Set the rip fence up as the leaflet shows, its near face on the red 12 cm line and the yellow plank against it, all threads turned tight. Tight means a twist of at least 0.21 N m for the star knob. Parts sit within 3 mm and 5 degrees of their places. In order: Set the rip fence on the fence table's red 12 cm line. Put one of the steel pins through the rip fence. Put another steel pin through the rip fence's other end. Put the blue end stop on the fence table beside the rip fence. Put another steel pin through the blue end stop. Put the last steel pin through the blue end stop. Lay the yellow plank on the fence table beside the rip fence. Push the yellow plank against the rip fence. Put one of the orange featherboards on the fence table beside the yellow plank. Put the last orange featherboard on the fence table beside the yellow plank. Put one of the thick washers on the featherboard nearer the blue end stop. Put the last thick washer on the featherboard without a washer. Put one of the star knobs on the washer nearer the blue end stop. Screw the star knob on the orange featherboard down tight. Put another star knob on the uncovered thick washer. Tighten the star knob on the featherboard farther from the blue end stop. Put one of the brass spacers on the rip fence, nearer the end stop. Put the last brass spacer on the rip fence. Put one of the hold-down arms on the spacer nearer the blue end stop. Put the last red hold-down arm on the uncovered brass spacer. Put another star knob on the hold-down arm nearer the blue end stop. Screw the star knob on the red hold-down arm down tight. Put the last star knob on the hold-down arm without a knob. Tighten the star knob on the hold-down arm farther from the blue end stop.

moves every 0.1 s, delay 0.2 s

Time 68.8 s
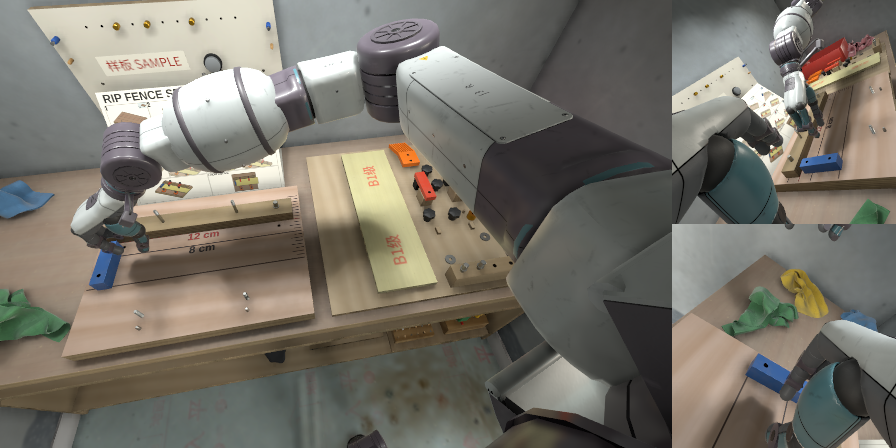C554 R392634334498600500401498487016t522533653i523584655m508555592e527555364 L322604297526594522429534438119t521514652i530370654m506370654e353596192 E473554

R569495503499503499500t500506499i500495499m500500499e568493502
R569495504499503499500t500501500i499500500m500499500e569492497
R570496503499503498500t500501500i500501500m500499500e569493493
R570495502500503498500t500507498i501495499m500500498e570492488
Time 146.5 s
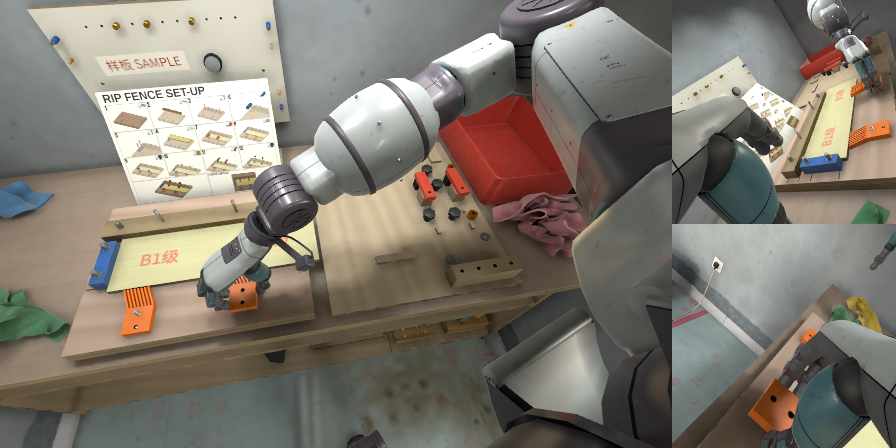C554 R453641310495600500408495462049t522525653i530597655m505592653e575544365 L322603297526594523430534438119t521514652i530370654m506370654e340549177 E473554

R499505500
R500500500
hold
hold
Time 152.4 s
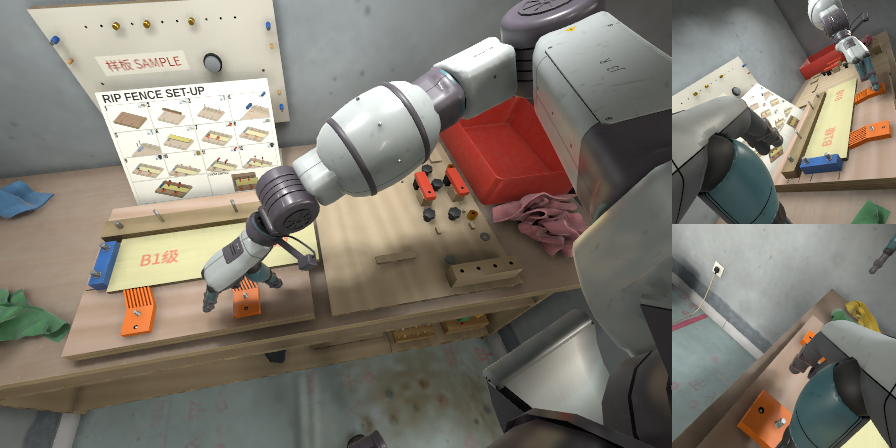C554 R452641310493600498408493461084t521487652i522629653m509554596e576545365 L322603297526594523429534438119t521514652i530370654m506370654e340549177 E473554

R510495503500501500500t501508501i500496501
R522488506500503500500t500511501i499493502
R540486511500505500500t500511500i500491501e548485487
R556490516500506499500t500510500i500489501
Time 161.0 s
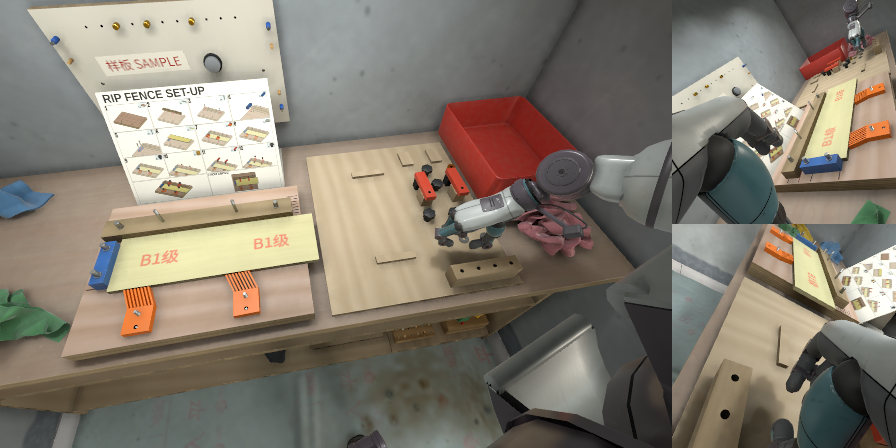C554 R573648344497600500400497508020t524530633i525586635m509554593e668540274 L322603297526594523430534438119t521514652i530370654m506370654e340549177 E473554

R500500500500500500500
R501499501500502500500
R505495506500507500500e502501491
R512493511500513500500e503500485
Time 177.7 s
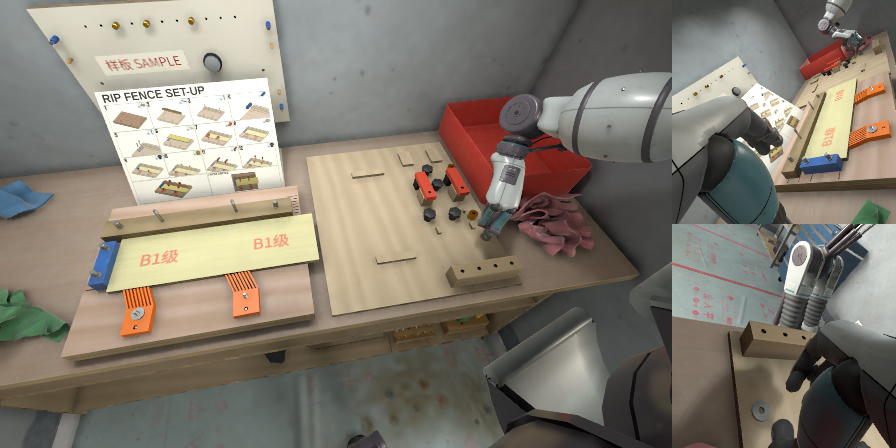C554 R595649361499600496458496409021t524530633i525587635m509554593e655542309 L322603297526594523429534438119t521514652i530370654m506370654e340549176 E473554

hold
hold
R502509495
R505519490
R506525490
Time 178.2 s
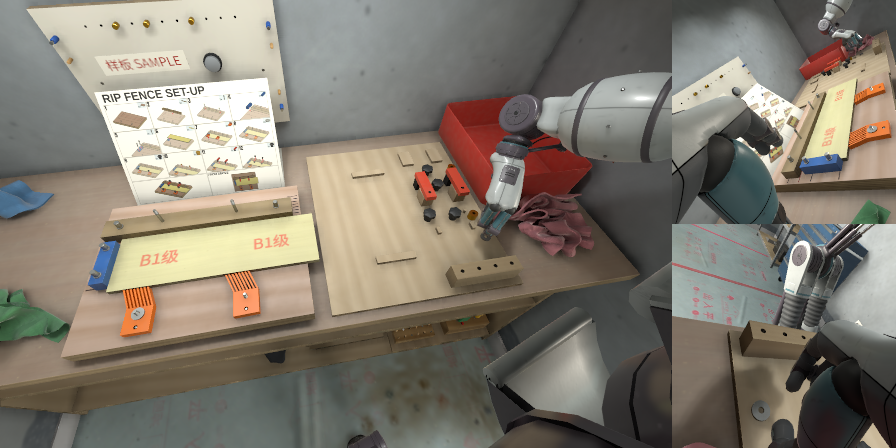C554 R595649361499600496458496409021t524529633i525587635m509554593e655542309 L322603297526594523429534438119t521514652i530370654m506370654e340549176 E473554

R503524495
R501517498
hold
hold
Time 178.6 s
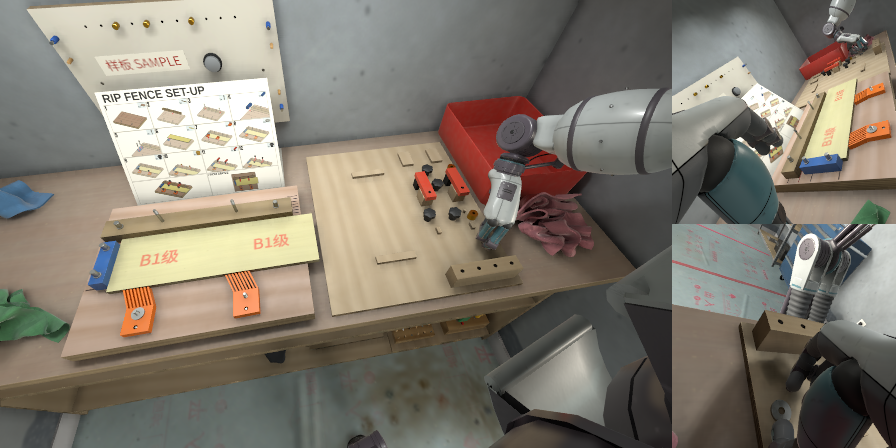C554 R597659358499600496458496409021t524530633i525587635m509554593e654543310 L322603297526594523429534438119t521514652i530370654m506370654e340549177 E473554

hold
hold
hold
hold
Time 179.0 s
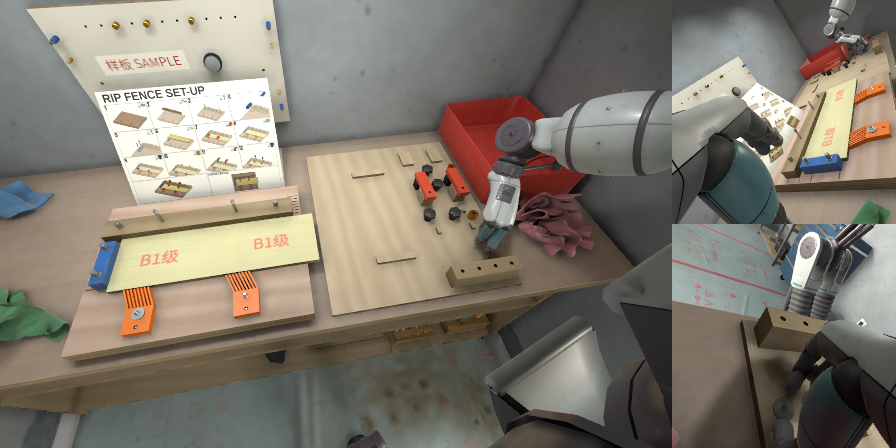C554 R597660357499600496458496409021t524529633i525587635m509554593e654543311 L322603297526594523429534438119t521514652i530370654m506370654e340549177 E473554

R500501500
hold
R500501499
R500501500t500503500i500497500
Rt500505500i500495500
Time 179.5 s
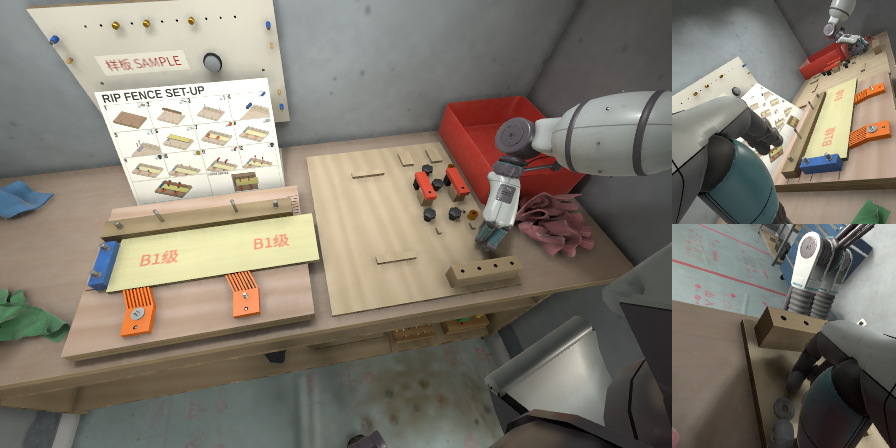C554 R597660357499600496458496409021t524530633i525587635m509554593e654543310 L322603297526594523429534438119t521514652i530370654m506370654e340549176 E473554

Ri500495500
Ri501495500
Rt500502500i501495500
Ri501495500
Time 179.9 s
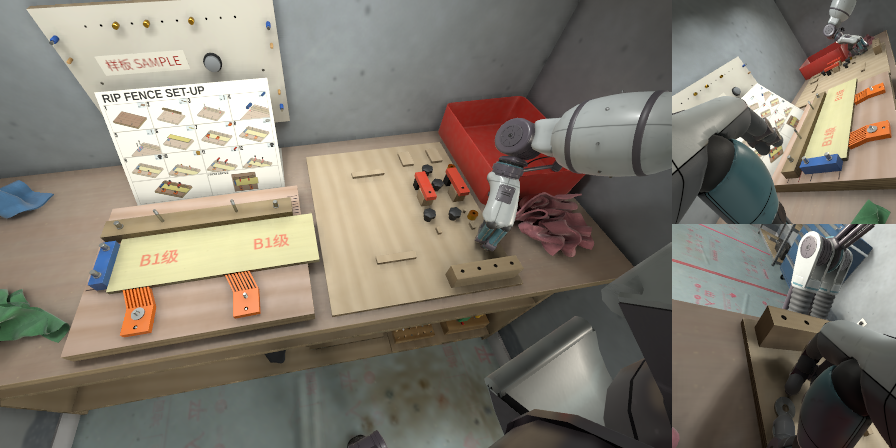C554 R597660357499600496458496409014t524534633i526582635m509554593e653543311 L322603297526594523429534438119t521514652i530370654m506370654e340549176 E473554

Rt500502500i500495500
Rt500503500i500495500
Rt500504500i501495500
Rt500501499i500498499
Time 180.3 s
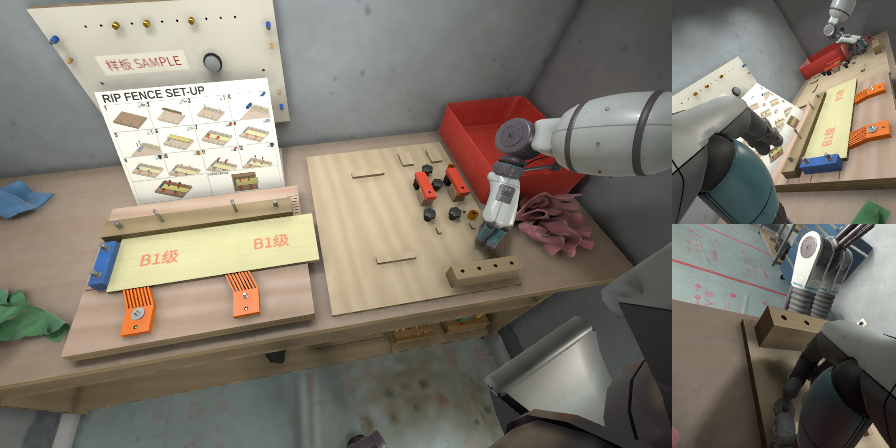C554 R597660357499600496458496409009t524536633i526576636m509554593e653543311 L322603297526594523429534438119t521514652i530370654m506370654e340549176 E473554

R500501500t500503498i501496497m500500497
Rt500506497i501494496m500499496
R500501500m500500496
Rt500507497i501493497m500500496
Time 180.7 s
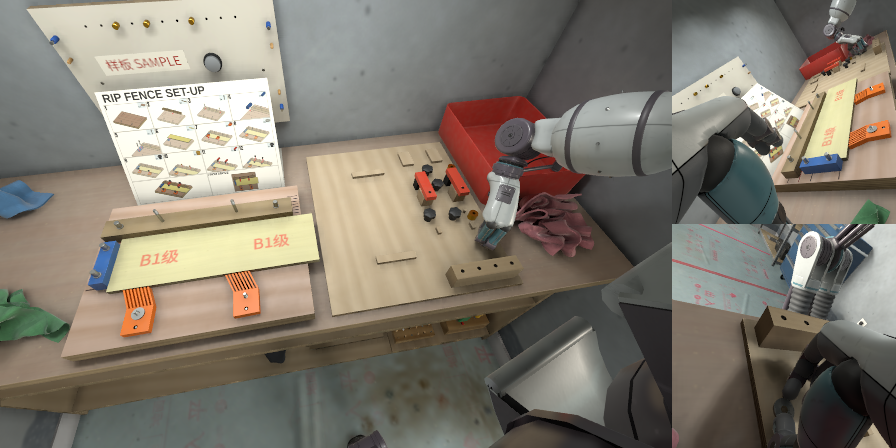C554 R597660357499600496458496409008t524536633i527575636m509554591e653543311 L322603297526594523430534438119t521514652i530370654m506370654e340549176 E473554

Rm500500496
R500502500m500500496
hold
R500501500t500507498m500500496
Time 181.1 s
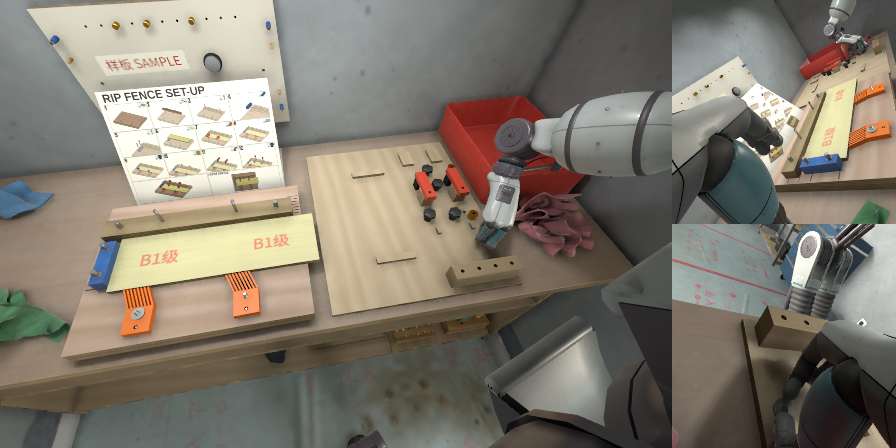C554 R597660357499600496458496409008t524536633i527575635m509554586e654543311 L322603297526594523429534438119t521514652i530370654m506370654e340549177 E473554

hold
Rm500500496
hold
Rm500501498
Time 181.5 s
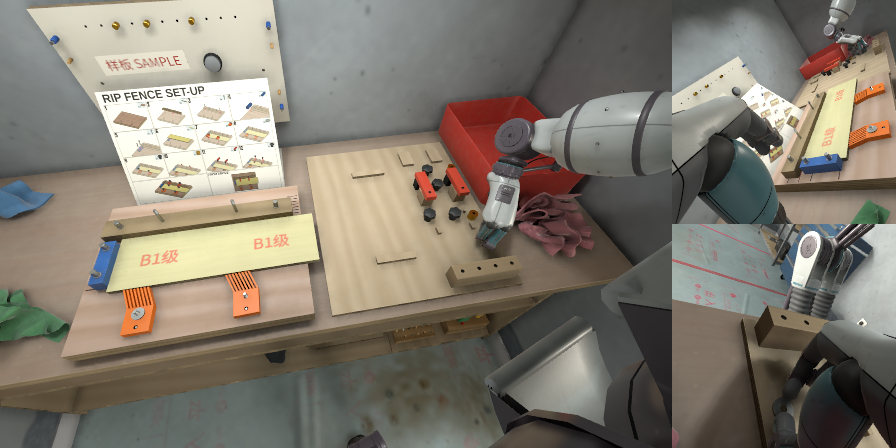C554 R597660357499600496458496409008t524536633i527575635m509554581e653543311 L322603297526594523430534438119t521514652i530370654m506370654e340549177 E473554

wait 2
R500496500
R500491500
R499488500
R495487500500502500500
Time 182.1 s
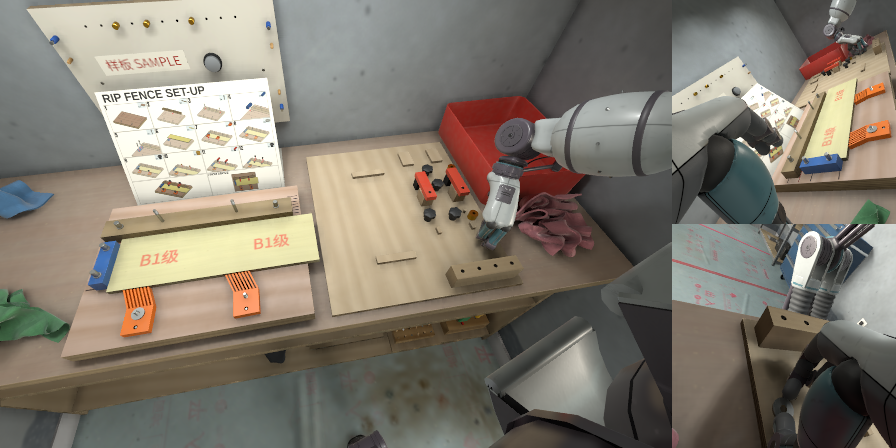C554 R597660357499600496458496409008t524537634i527575635m509555579e654543310 L322603297526594523430534438119t521514652i530370654m506370654e340549176 E473554

R481485500500507500500
R464483499500513500500
R449484497500519500500
R439486495500522501500
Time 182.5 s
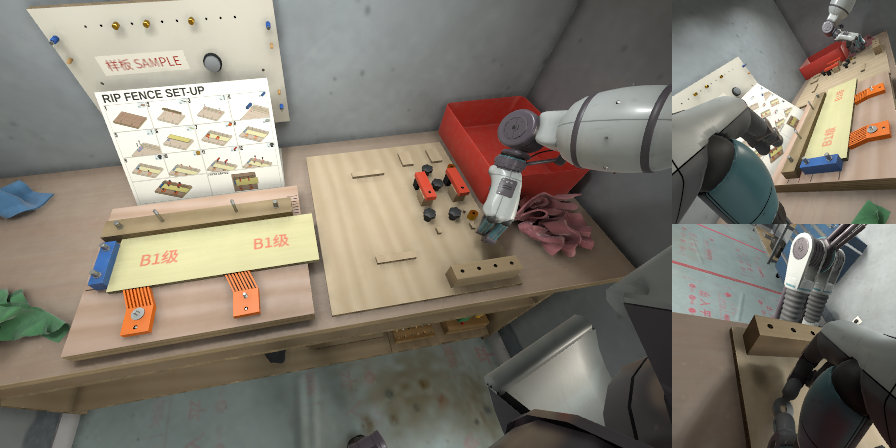C554 R593654357499600497454496411008t524537634i527575636m509555579e655543308 L322603297526594523429534438119t521514652i530370654m506370654e340549177 E473554

R435487493500524501500
R435489491500524501500
R435490489501524501500
R434491487501525501500
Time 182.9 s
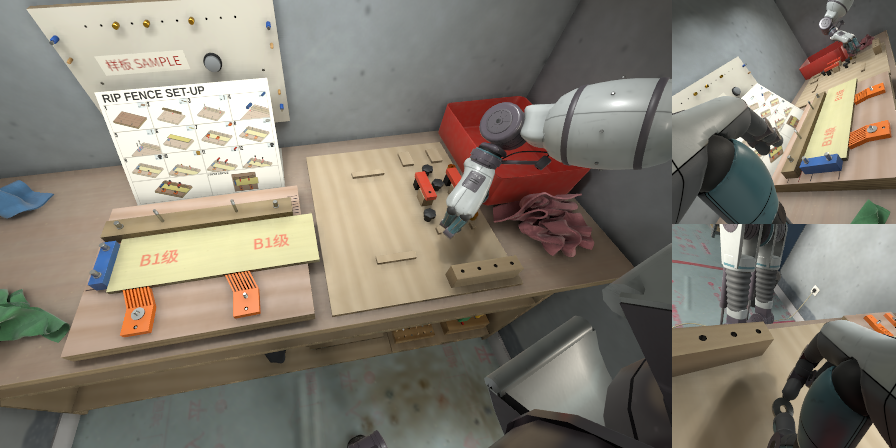C554 R569648355499600497429497429008t524537634i527575636m509555579e654542310 L322603297526594523429534438119t521514652i530370654m506370654e340549176 E473554

R435492486500525502500
R436493484500524502500e491499515
R442494484501522502500e488498517
R448494486501519502500
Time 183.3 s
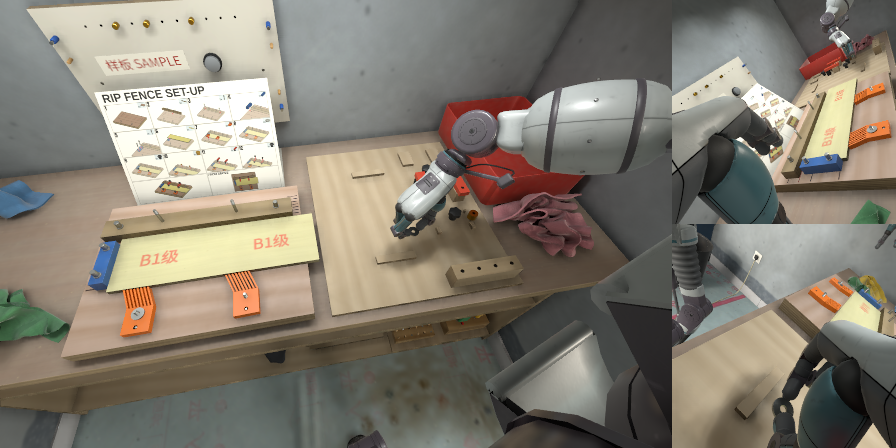C554 R541644350499600498409498459008t524537634i527575636m509555579e651543314 L322603297526594523429534438119t521514652i530370654m506370654e340549177 E473554

R454496485501518501500
R457496486501517501500
R459496486501515502500
R459497486501515502500e481514520
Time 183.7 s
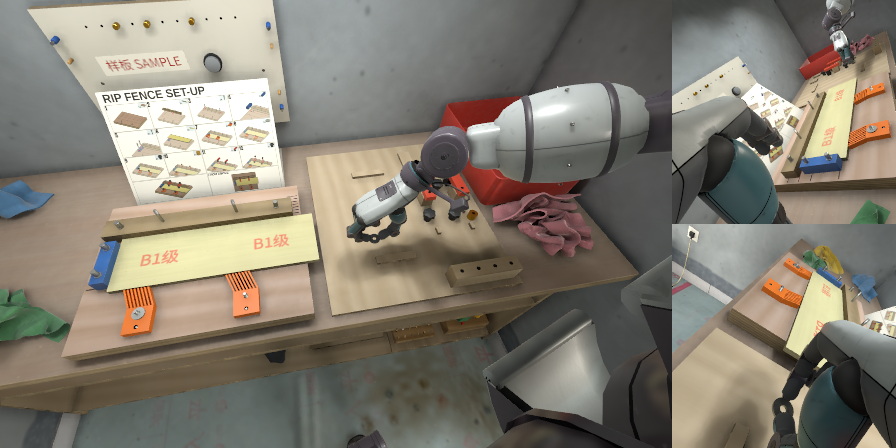C554 R519642344499600499401499488008t524537634i527575636m509555579e645543323 L322603297526594522430534438119t521514652i530370654m506370654e340549177 E473554

R458498484501516501500e478522521
R457499483500516501500e471522525
R455497482501517501500
R449499479501520501500
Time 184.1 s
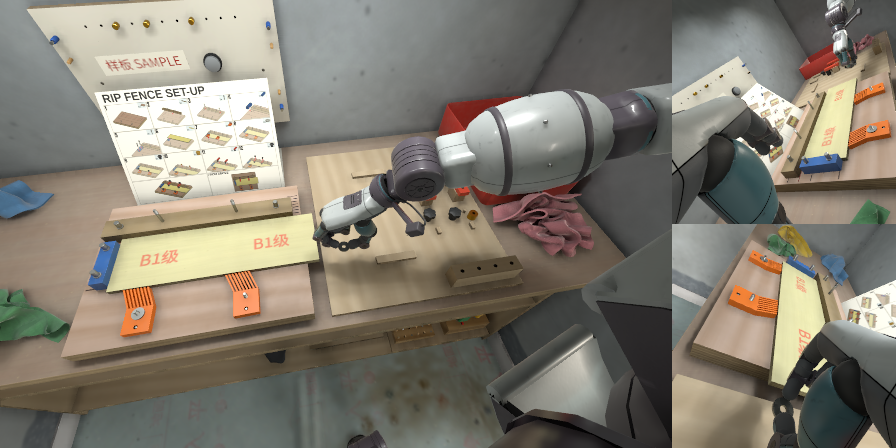C554 R503641339498600499400498508008t524537634i527575636m509555579e636548333 L322603297526594522429534438119t521514652i530370654m506370654e340549177 E473554

R443499476501522501500
R443499474501522501500e429543534
R445501473502521500500e422543530
R449503472502520500500e418543522
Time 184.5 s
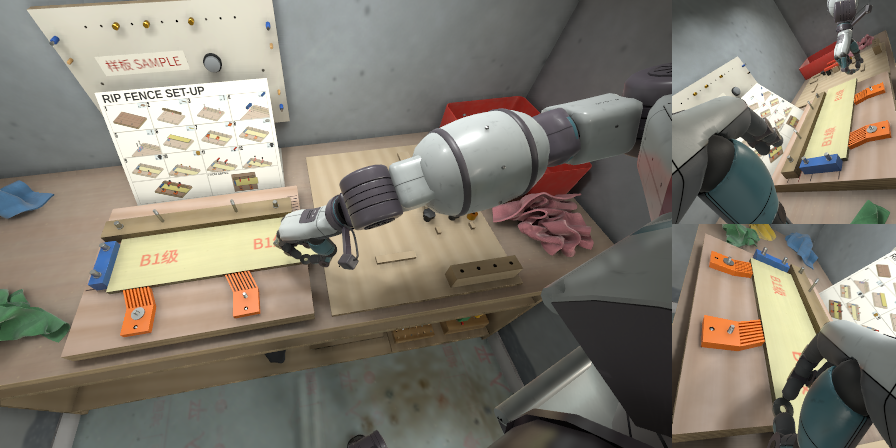C554 R483640330498600499406498534008t524537634i527575636m509555579e615561347 L322603297526594522429534438119t521514652i530370654m506370654e340549177 E473554

R452505473501519500500e419542514
R463508478501514500500e435535506
R476510484501509500500e456526500
R489509492501505500500e478515498
